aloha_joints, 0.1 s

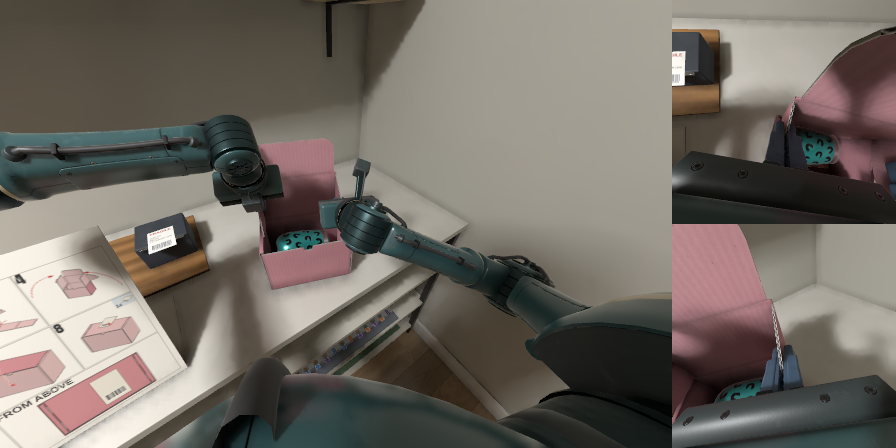R joints 43 34 -53 127 -1 -91 62, 522 -144 1010, 91 -7 -42, -8 -100 -1, 3. L joints 103 20 -98 98 69 -79 82, 540 35 1024, 53 1 -85, 2 -100 0, 3. Torso joints 384. Base. Head -15 41. Camera 110 -22 1320, 72 -20 -66, -27 -96 0
[1.795, 0.356, -1.712, 1.716, 1.211, -1.383, 1.433, 0.02, 0.756, 0.587, -0.923, 2.221, -0.026, -1.596, 1.085, 0.02, 0.384, 0.000, 0.000, 0.000, -0.269, 0.721]

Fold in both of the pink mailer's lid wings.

[1.798, 0.340, -1.745, 1.792, 1.092, -1.420, 1.606, 0.03, 0.719, 0.555, -0.996, 2.206, -0.223, -1.617, 1.162, 0.03, 0.383, 0.000, 0.000, 0.000, -0.268, 0.721]
